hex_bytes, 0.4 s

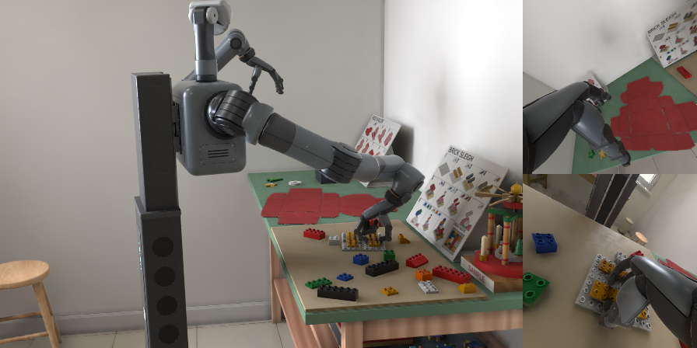R 322 608 1815, -2 100 -7, -96 0 27, 17, tips 17 22 108, 26 67 109, 6 44 68, -13 42 60. L 9 182 2346, 0 100 0, -96 0 -27, 96, tips 17 13 122, 29 -106 123, 6 -107 125, -18 -107 121. Base. Camera 629, -1 21 98, 100 3 0

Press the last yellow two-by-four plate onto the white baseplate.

8078077878087BF7FEFC68008AD8017F278980280080085B7FE7F984A800800800800800800000800800800800800800800800800800800800800800800
